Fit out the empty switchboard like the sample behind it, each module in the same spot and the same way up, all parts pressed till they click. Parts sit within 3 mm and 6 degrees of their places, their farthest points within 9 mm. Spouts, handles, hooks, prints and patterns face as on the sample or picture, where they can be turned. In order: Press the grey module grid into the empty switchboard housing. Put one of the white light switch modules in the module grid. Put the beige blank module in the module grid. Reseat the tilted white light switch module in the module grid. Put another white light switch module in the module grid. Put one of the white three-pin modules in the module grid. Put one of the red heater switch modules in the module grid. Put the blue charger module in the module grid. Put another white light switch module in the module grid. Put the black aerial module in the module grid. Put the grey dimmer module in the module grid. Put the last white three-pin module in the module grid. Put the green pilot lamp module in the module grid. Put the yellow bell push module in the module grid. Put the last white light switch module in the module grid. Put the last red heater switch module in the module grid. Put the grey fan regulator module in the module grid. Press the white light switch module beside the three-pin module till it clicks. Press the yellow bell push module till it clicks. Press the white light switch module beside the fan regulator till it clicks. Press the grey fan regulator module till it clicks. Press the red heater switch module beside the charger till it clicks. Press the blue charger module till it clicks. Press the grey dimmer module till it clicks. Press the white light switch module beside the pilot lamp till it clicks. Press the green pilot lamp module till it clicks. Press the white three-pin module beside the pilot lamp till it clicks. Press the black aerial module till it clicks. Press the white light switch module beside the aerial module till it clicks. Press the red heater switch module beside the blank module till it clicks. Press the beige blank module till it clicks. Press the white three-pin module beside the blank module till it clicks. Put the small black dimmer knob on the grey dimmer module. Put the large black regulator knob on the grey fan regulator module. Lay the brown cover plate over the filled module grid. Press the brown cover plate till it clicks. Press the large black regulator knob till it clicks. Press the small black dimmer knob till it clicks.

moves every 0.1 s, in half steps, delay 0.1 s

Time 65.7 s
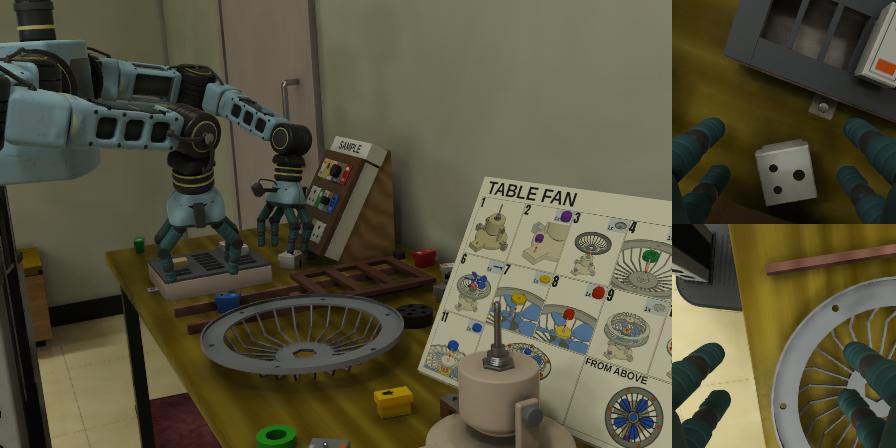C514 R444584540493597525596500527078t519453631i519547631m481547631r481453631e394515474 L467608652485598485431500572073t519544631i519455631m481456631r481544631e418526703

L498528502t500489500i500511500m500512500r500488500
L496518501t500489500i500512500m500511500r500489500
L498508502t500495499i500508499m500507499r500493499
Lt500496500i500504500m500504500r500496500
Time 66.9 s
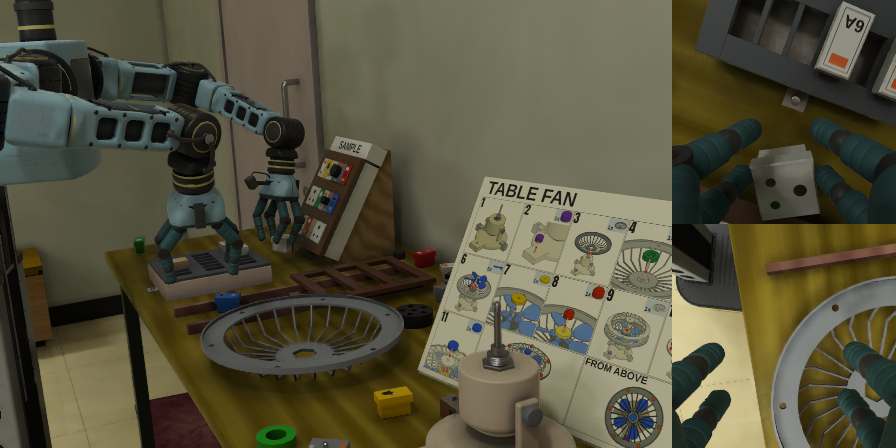C514 R444584540493597525596500527078t519453631i519547631m481547631r481453631e394515474 L461602662486598486431501572034t519526631i519475631m481470631r481529631e408522714

L445520584r500495499
L460532559m500506499r500494499e461502523
L475536535e483502510
L486534516m500507500r500493499
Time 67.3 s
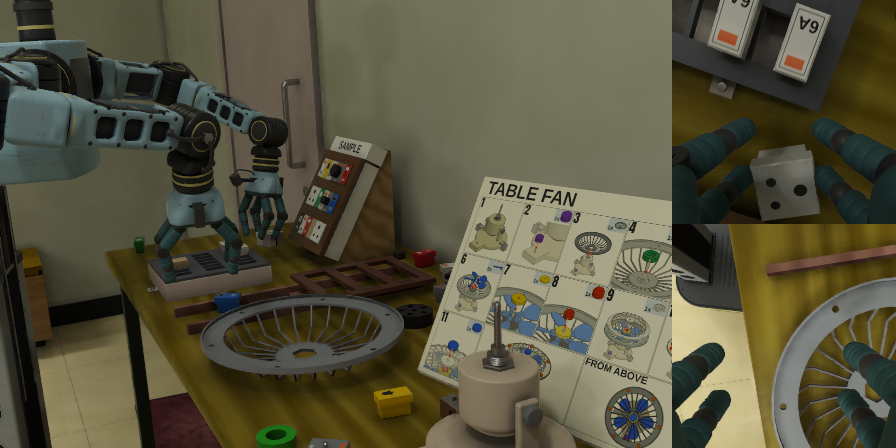C514 R444584540493597525596500527078t519453631i519547631m481547631r481453631e394515474 L452606675485598485432501573036t519526631i519474631m481471631r481529632e400523719

L493530507
L496526503m500508499r500492498
L498522502
Lr500491498
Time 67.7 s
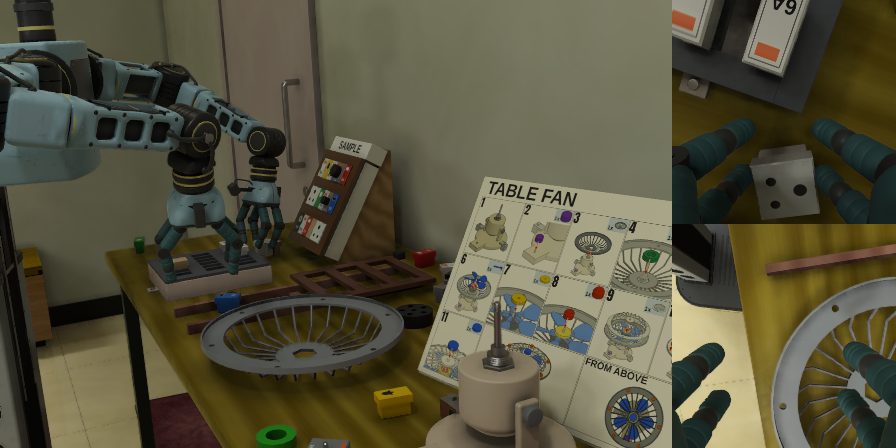C514 R444584540493597525596500527078t519453631i519547631m481547631r481453631e394515474 L451611676485598486432500573036t519526631i519474631m481471632r481529631e400524719

Lm500509498
L498502500m500509498
Lr500490498
Lm500510498
Lr500489498
Lt500512500i500488500m500497499r500502499
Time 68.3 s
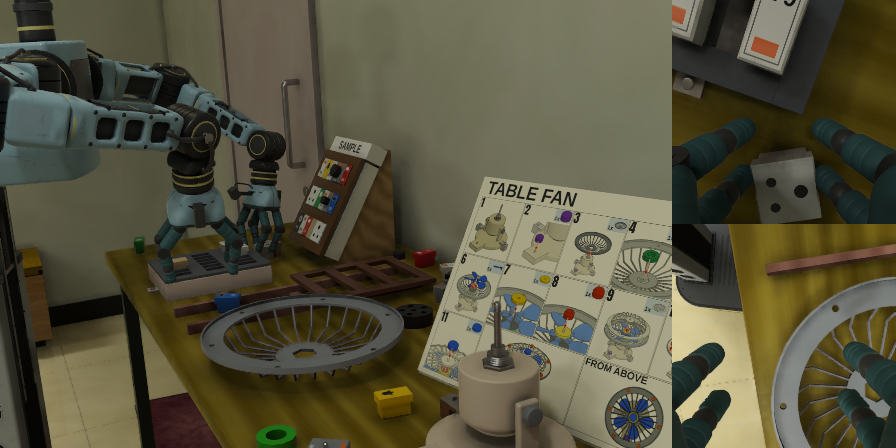C514 R444584540493597525596500527078t519453631i519547631m481547631r481453631e394515474 L451612676485598486432500573036t519526631i519474631m481472632r481529631e400524718

L498500500t500521500i500479500m500486499r500513500
Lm500482499r500516500
L498496500m500484500r500515500
L498494500m500491500
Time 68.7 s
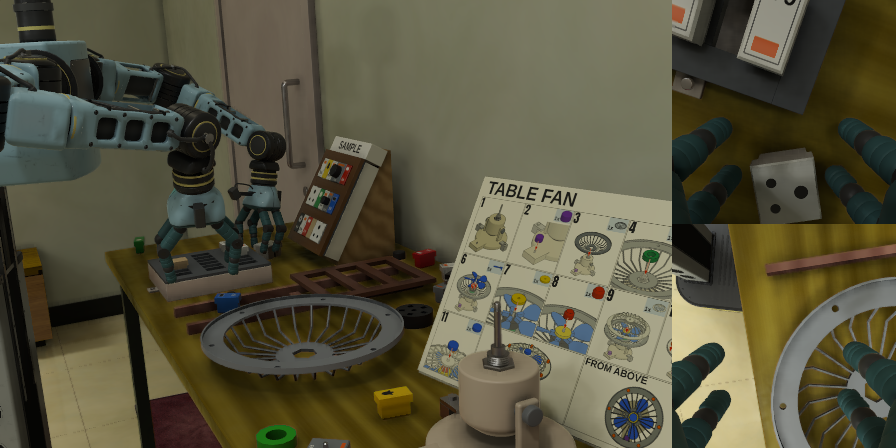C514 R444584540493597525596500527078t519453631i519547631m481547631r481453631e394515474 L451612676485598486432500573075t519546631i519455631m481457631r481543631e400524718

L498492500
L498480500
L500458500498498502500
L503450506491492511500
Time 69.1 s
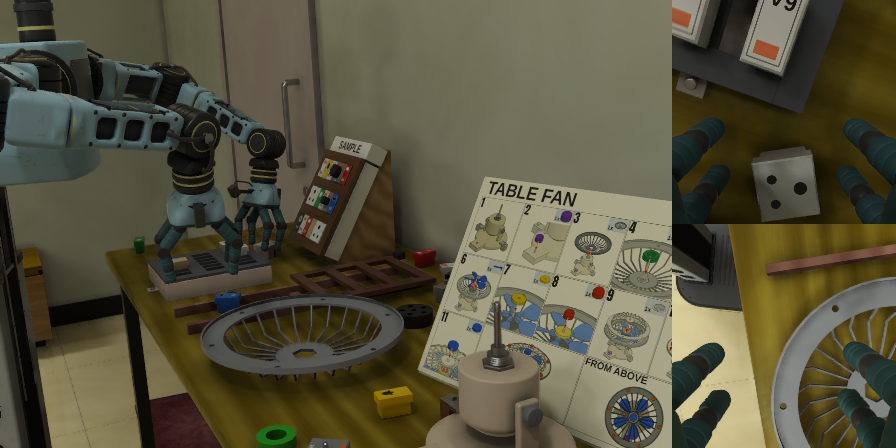C514 R444584540493597525596500527078t519453631i519547631m481547631r481453631e394515474 L451609676484598485432500573078t519547631i519453631m481453631r481547631e399523719

L512460514477480523500
L516482518468474530500
L516500516468476528500
L511508511477484519500
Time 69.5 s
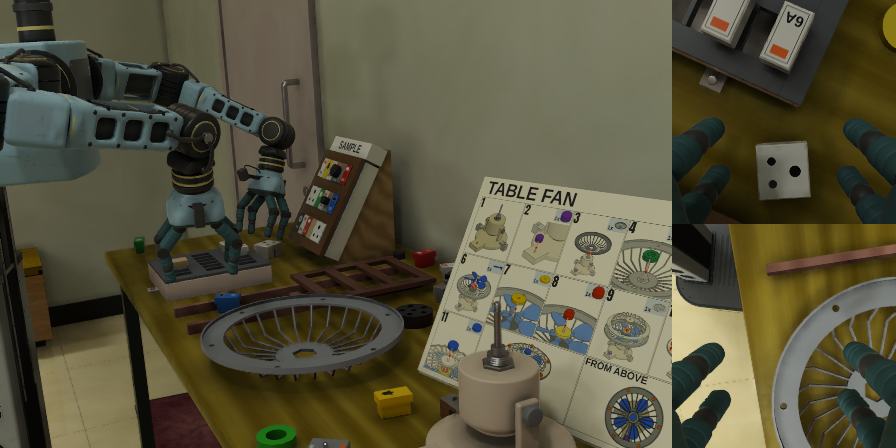C514 R444584540493597525596500527078t519453631i519547631m481547631r481453631e394515474 L453605678474591469424500565078t519547631i519453631m481453631r481547631e401524718

hold
L500504502496496503500
hold
hold
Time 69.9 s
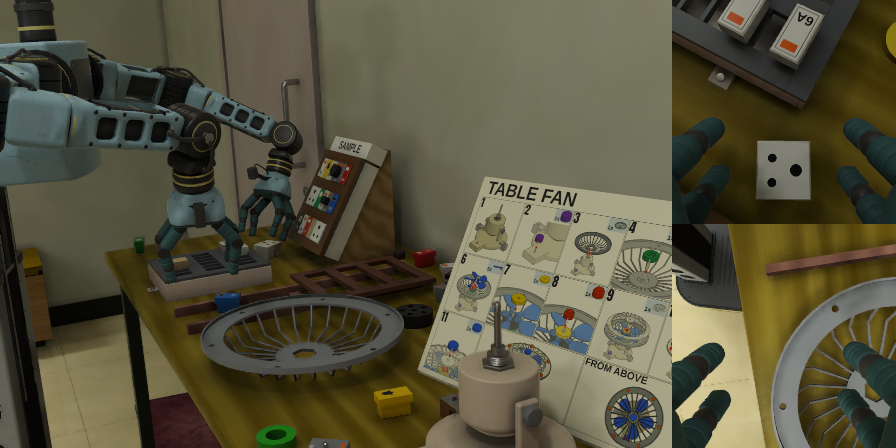C514 R444584540493597525596500527078t519453631i519547631m481547631r481453631e394515474 L454606679471588463421500562078t519547631i519453631m481453631r481547631e402526717

hold
L498512502t500494500i500506500m500506500r500494500
L496526501t500488500i500512500m500512500r500488500
L496532499t500488500m500512500r500488500
L496528499t500488500i500512500m500512500r500488500
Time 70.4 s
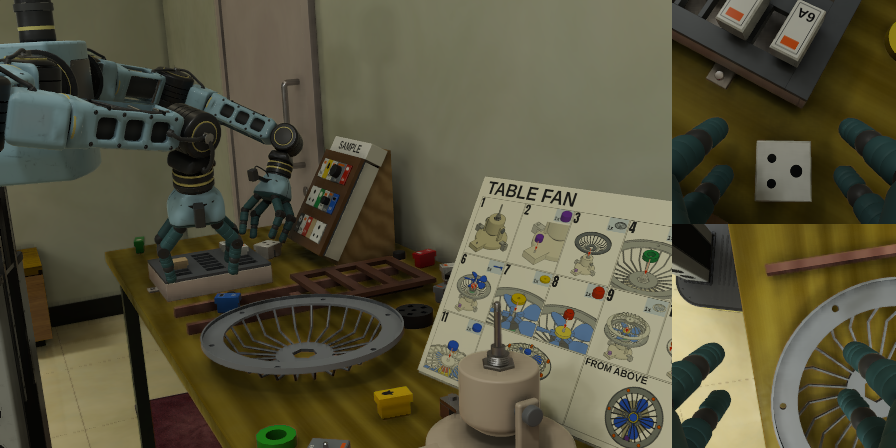C514 R444584540493597525596500527078t519453631i519547631m481547631r481453631e394515474 L454608679471588463421500561063t519539631i519460631m481460631r481540631e403527716

L498516500t500489500i500512500m500512500r500488500
Lt500497500i500504500m500504500r500496500
L498502500t500491498i500513497m500513497r500487497
L498496500t500486496i500522494m500522494r500478494
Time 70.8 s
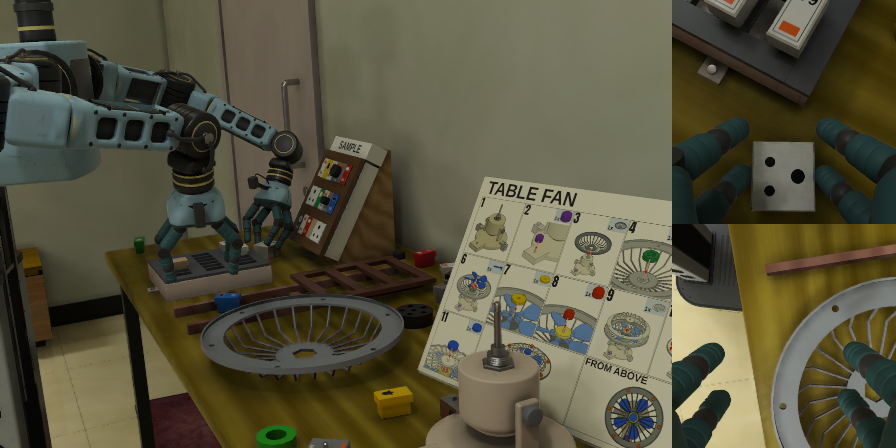C514 R444584540493597525596500527078t519453631i519547631m481547631r481453631e394515474 L454611679471588463421500562043t519529631i519470631m481470631r481530631e403528716

L498474500500502500500t500482494i500526491m500527491r500473491
L495446495500506500500t500489496i500517494m500525492r500475492e493474509
L479418475500528500500t500510503i500487504m500502500r500498500e499462508
L458404450498554500500m500502501
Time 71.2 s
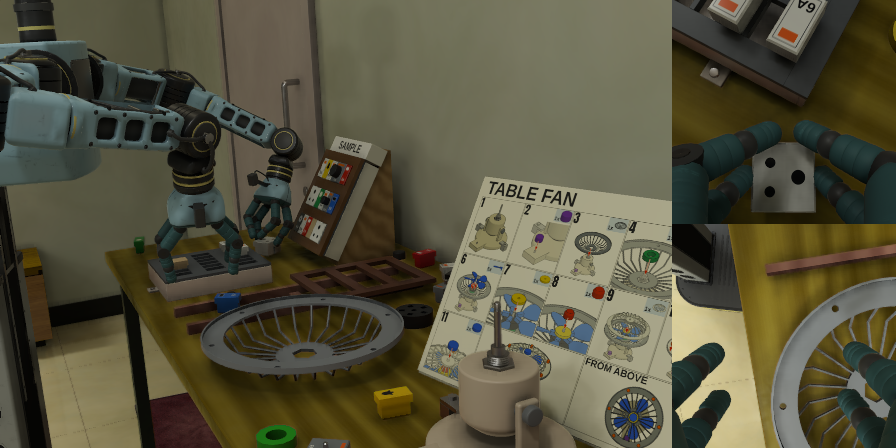C514 R444584540493597525596500527078t519453631i519547631m481547631r481453631e394515474 L454606679470588464422500563003t519512626i519493624m481472631r481528631e402525717

L441412426500582500500m500503501r500497501
L431426412500598500500m500505500r500496500
L426442406500606502500
L426454404500608502500m500506499r500495499e560484457
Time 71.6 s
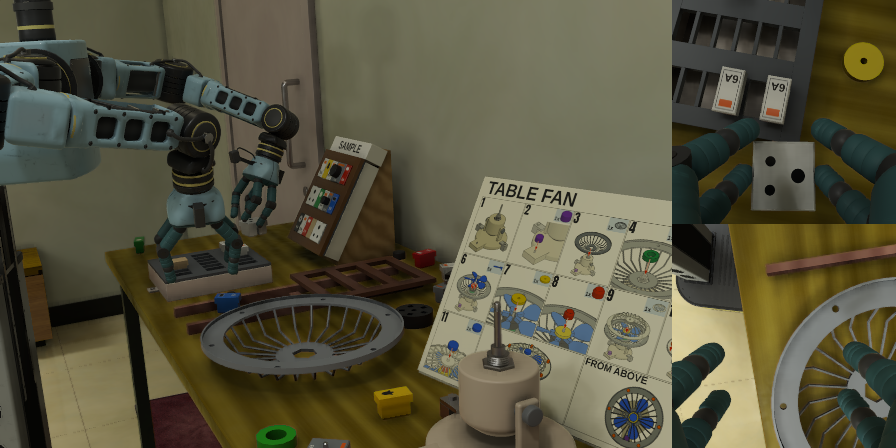C514 R444584540493597525596500527078t519453631i519547631m481547631r481453631e394515474 L444592667458589480457500590035t519526631i519475631m481471632r481529632e406520716

L426464404500610502500r500494499e567486448
L426472404500610502500m500507498e573490437
L428480404500610502500r500493499e576494425
L430488404500608502500m500508498
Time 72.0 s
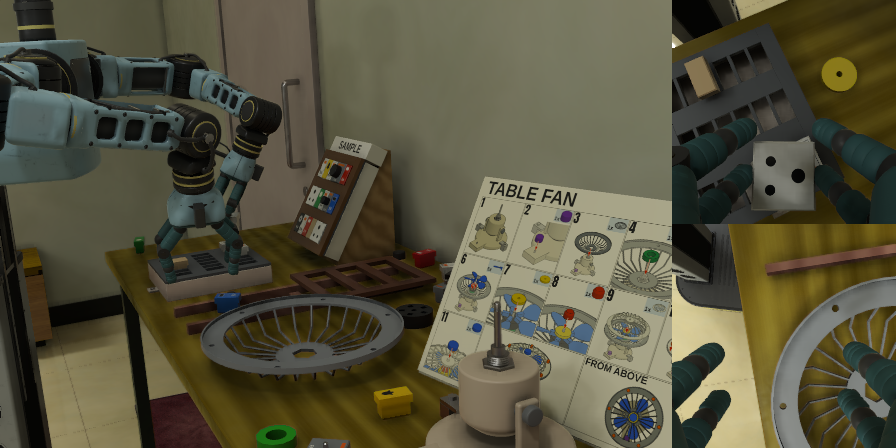C514 R444584540493597525596500527078t519453631i519547631m481547631r481453631e394515474 L432586652455589509519499598035t519526631i519474631m481472632r481529632e417518706

L432498404500608502500r500492498
L434506407500604502500
L441520414498596502500m500508498r500491498
L449532427498582500500m500509498r500491498
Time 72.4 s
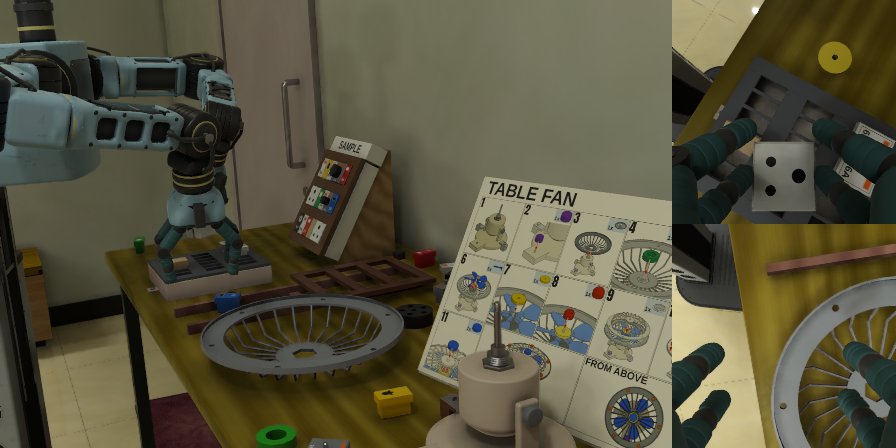C514 R444584540493597525596500527078t519453631i519547631m481547631r481453631e394515474 L422586636468588535573499569035t519526631i519474631m481472631r481529632e429520688

L462544449498558500500r500490498e529520419
L476548469498536500500m500510498
L488536486r500489498
Lm500511498
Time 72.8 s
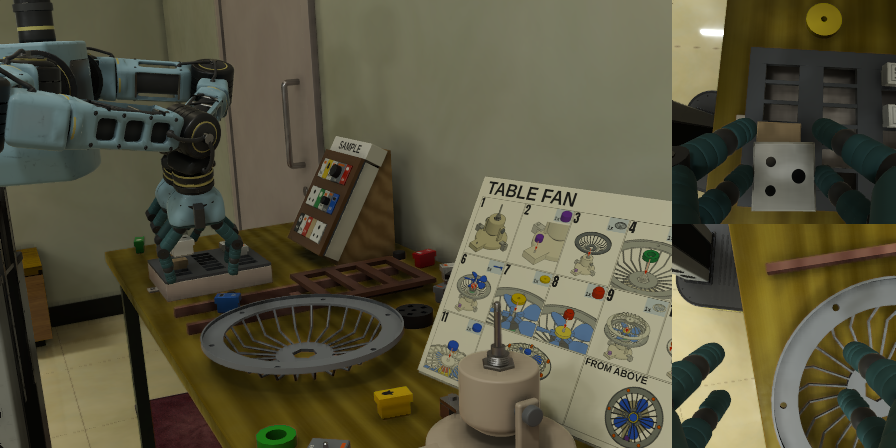C514 R444584539493597525596500527078t519453631i519547631m481547631r481453631e394515474 L416593628481588543591500541035t519526631i519474631m481472631r481529631e433524676

Lr500488497
hold
Lm500512497
Lr500487497
L498504502m500513497
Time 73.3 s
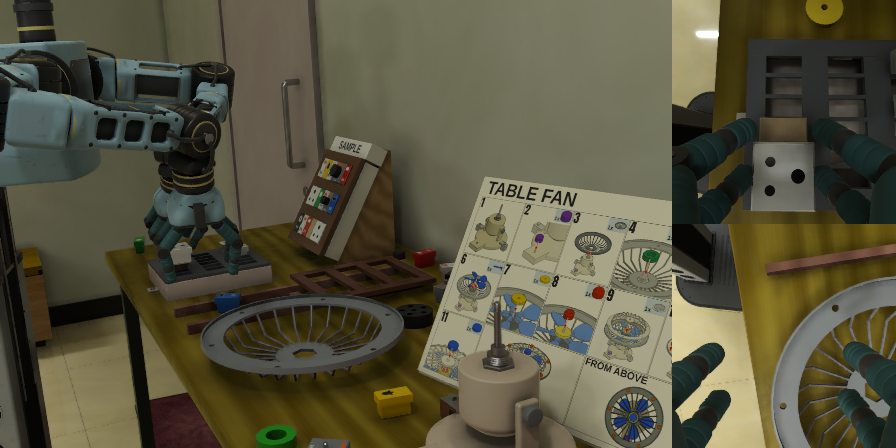C514 R444584539493597525596500527078t519453631i519547631m481547631r481453631e394515474 L416595627481588543592500540035t519526631i519474631m481472631r481528631e433524676

L498512500
L498520500m500514497r500486497
L498524500
L498524500
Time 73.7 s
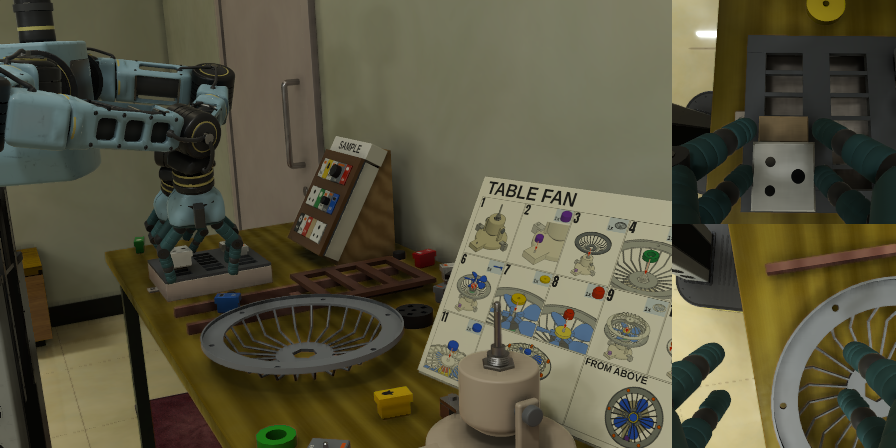C514 R444584540493597525596500527078t519453631i519547631m481547631r481453631e394515474 L416597627481588543592500540035t519526631i519474631m481472631r481528631e433525676

L498522502m500515497r500485497
L498522502
L498522502r500485496
L498522502m500516496r500484496
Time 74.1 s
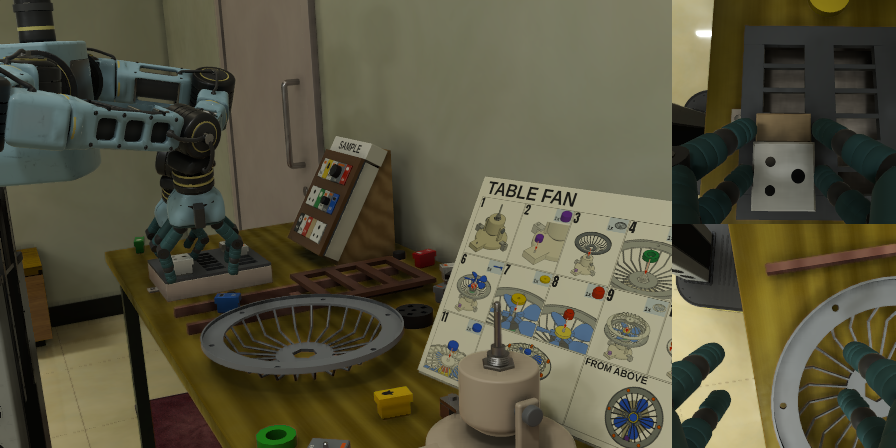C514 R444584540493597525596500527078t519453631i519547631m481547631r481453631e394515474 L416601627481588543592500540035t519526631i519474631m481472632r481528631e433527675

L498522502
L498518502m500517496
L498514502502500500500r500484496
hold
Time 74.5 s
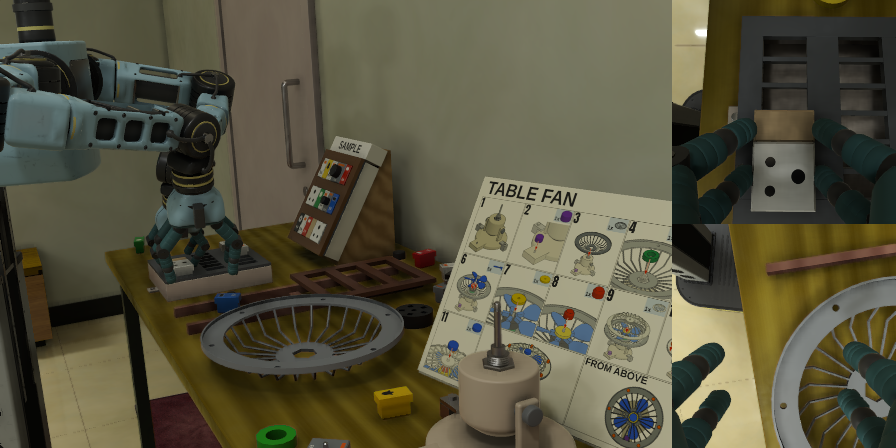C514 R444584540493597525596500527078t519453631i519547631m481547631r481453631e394515474 L416604627481588543592500540035t519526631i519474631m481472631r481528631e433529674

Lm500518495r500483495
hold
hold
R500472502 Lt500513500i500487500m500505498r500495498
R500444502 L499500504t500521500i500479500m500494500r500507500
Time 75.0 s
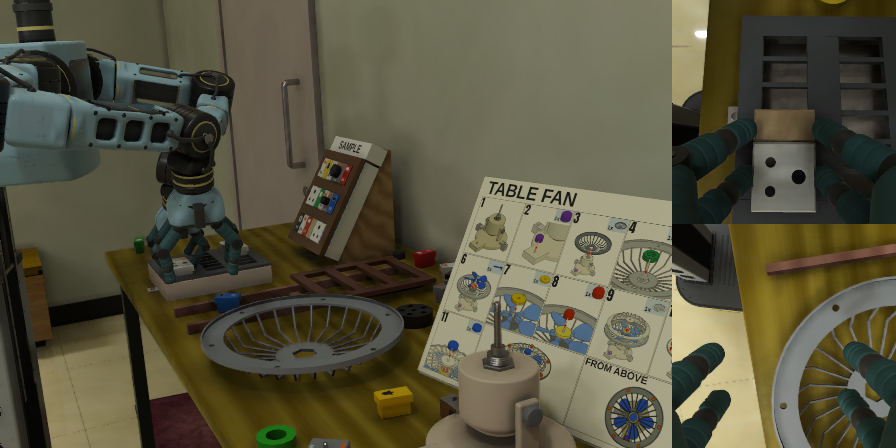C514 R444583540493597525596500527078t519453631i519547631m481547631r481453631e394515474 L416604627481588544592500540040t519529631i519472631m481472631r481528631e433529674

R498406502 L499498504m500490500r500510500
R496384501 L497494504i500488500m500488500r500513501
R496374503 L498484502m500487500r500513500
R496380501 L498474502m500489500r500510500
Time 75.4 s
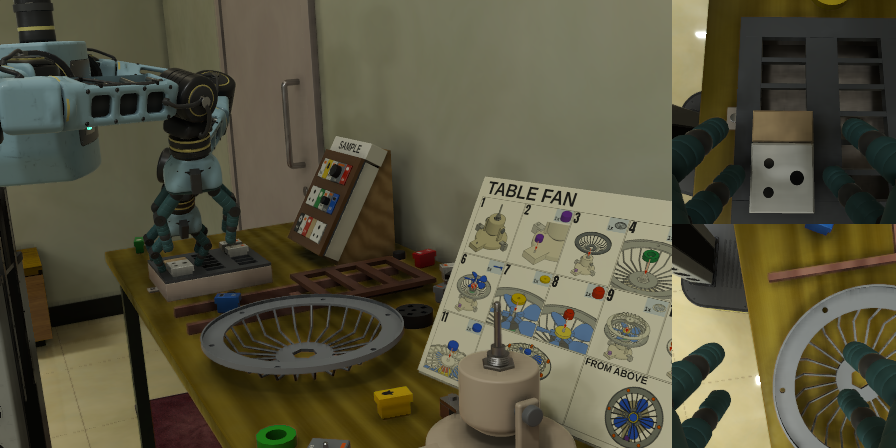C514 R444566539494597525596499527078t519453631i519547631m481547631r481453631e392514474 L416603627481588544592500540076t519547631i519454631m481461631r481540631e433529674

R496402501 L498456502r500507500
R498424502 L498438502
R497454504 L498412502e504450513
L498388500e507416507
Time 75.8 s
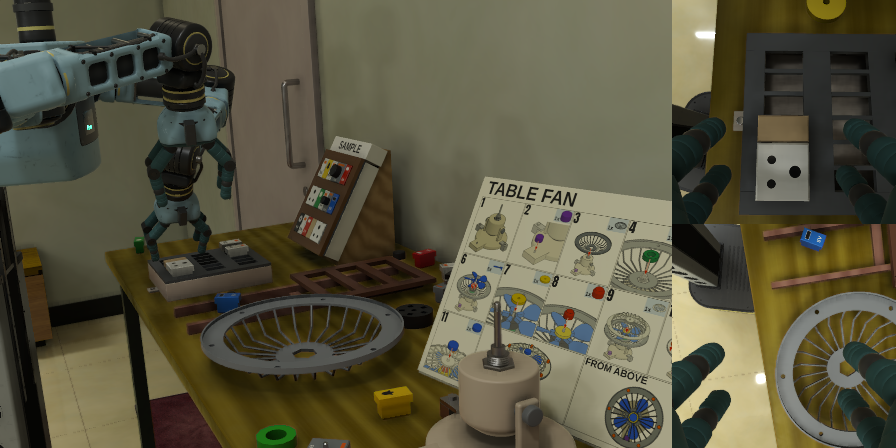C514 R444552539493597525596500527078t519453631i519547631m481547631r481453631e393513474 L416594627481588543592500540077t519547631i519454631m481454631r481546631e433524676

L498366502500500500500e503382504
Re504504501 L498356502e496372503
L496352501e485370506
L496356501e473372503
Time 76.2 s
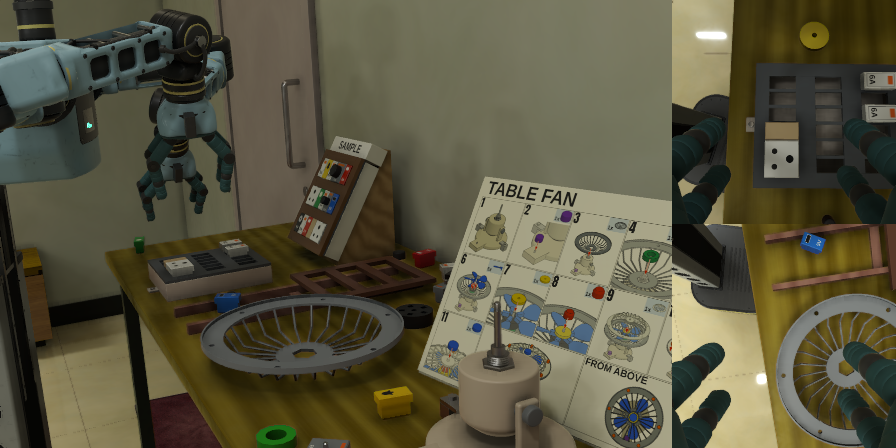C514 R444551540493597525596500527078t519453631i519547631m481547631r481453631e394513474 L416571627482588543592499540077t519547631i519454631m481453631r481547631e433504677

L496366501e467384504
R498498502 L496384501e469410504
L496408501e471428502
L498430502e474440499
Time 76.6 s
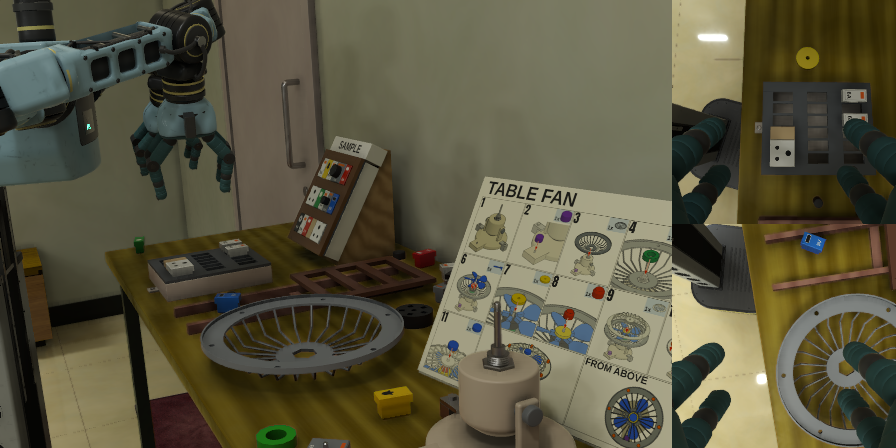C514 R444551540493597525596500527078t519453631i519547631m481547631r481453631e394513474 L416551627482588543592499540077t519547631i519454631m481453631r481547631e428488678

L498458502e480458497
L498478502
hold
hold
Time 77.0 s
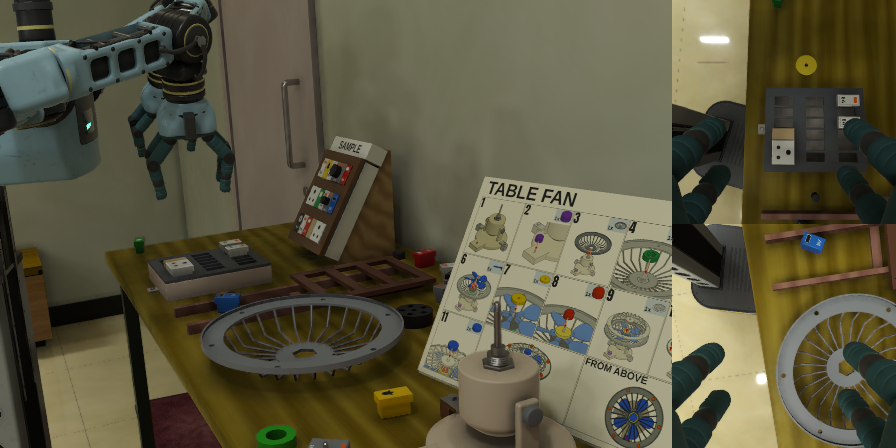C514 R444551540493597525596500527078t519453631i519547631m481547631r481453631e394513474 L416546627481588543592500540077t519547631i519454631m481453631r481547631e425482678

hold
hold
B500498506
B499494516
B499490529
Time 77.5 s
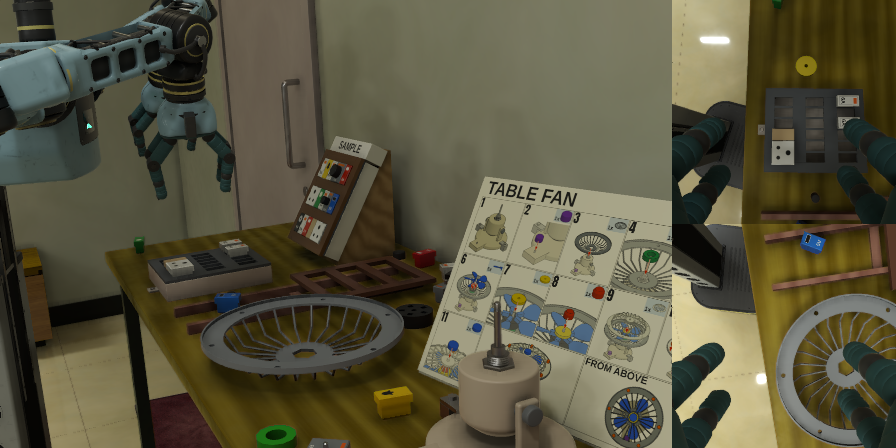C514 R445551540493597525596500528078t519453631i519547631m481547631r481453631e396513474 L416546627481588543591500541077t519547631i519454631m481453631r481547631e424482678

B499486539
B499483549
B499480559
B499477567
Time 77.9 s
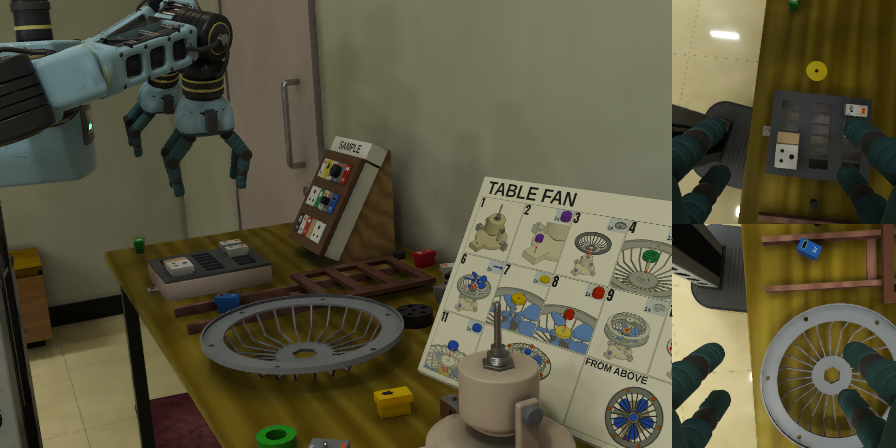C514 R452551545490597524592500540078t519453631i519547631m481547631r481453631e414513473 L412546628475588541585500552077t519547631i519454631m481453631r481547631e413482680

B499474572
B499473576
B499473579
B499472580
